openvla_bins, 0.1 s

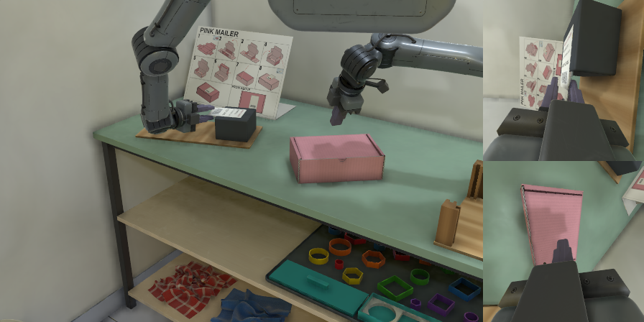R 259 -111 1393, -11 59 80, -27 -79 55, 0. L -107 -160 1686, 71 -19 68, -9 93 35, 23. Base. Camera 686, -2 -90 -44

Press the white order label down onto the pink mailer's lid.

126 128 128 128 127 127 0 128 126 126 128 128 128 1 128 128 128
